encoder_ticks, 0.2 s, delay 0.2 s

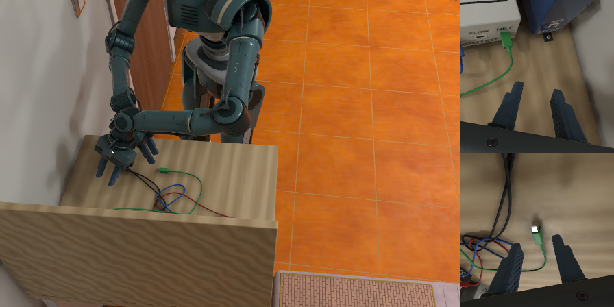R joints 43 -5 -66 72 -128 77 106, 388 164 885, -10 40 -91, -70 -68 -22, 38. L joints 70 45 -90 98 -134 60 85, 565 202 958, 52 -2 -85, 29 -94 20, 36. Torso joints 507. Base. Camera 828 1161 2162, -38 -51 -77, -78 63 -2
2533,1987,1302,2867,591,2929,3253,38,2847,2558,1022,3158,520,2736,3013,36,507,0,0,2048

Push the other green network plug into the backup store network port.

2528,1969,1294,2825,587,2904,3236,21,2848,2558,1022,3157,521,2736,3012,36,507,0,0,2048
